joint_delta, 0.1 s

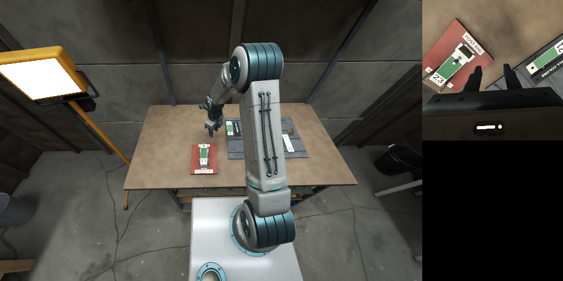R joints -8 40 7 107 -7 33 -35, 547 118 121, 2 2 -100, 80 -59 0, 42. Torso joints 554. Base. Camera -3 148 796, 59 -2 -81, -3 -100 0

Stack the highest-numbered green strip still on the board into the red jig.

R580527566470435514296500 B500500500
